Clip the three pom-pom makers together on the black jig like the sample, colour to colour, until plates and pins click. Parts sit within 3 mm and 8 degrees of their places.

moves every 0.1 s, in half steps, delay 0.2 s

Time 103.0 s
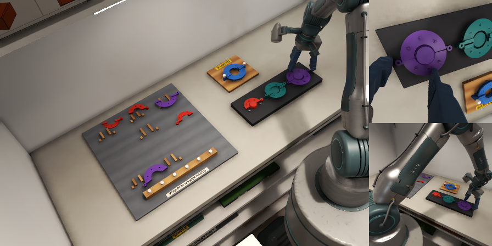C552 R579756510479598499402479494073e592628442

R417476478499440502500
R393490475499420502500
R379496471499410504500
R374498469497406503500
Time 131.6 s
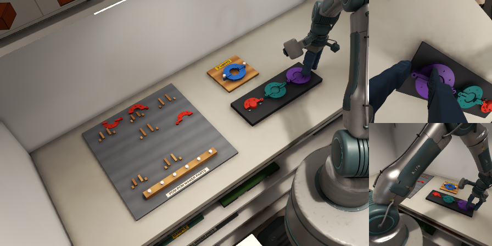C552 R591757502488598486435481426040e596628443

R497492489520500483500
R493496481515500486500
R489498474509500490500
R491498474
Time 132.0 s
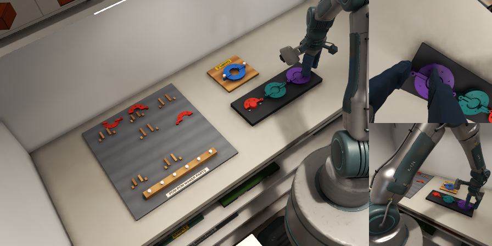C552 R591756501499600499434499425040e592623437

R494502479
R495506488
R497512495
R499516496
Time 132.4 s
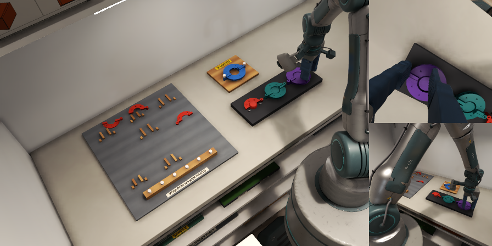C552 R589757497502600502434503425040e590621433

R501524496
R501532496500500500500
R501536498
hold
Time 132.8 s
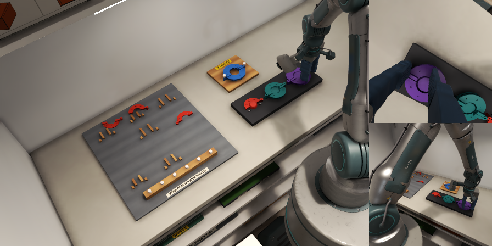C552 R589758497502600502434503425040e590621434

hold
R499526496
R499516496
R499508496
R499500496
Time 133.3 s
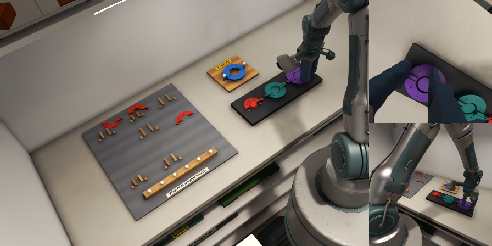C552 R589758497502600502434503425040e590621434

hold
hold
hold
R499488496
R499476496
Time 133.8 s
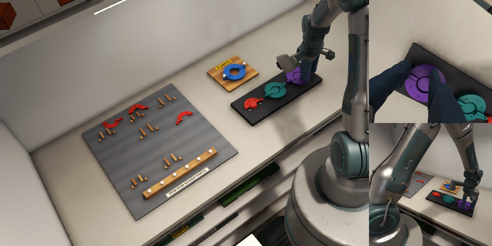C552 R589758497502600502434503425040e590621434

R492466498
R480464496502498501500
R454472495504496501500
R426486491504494501500
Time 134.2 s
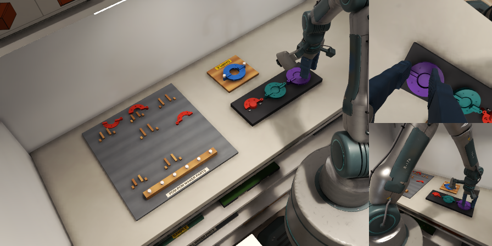C552 R588753497502600502434503425040e590619431

R395494490506492502500
R372496490508490502500
R360498488507488504500
R356498487507488504500
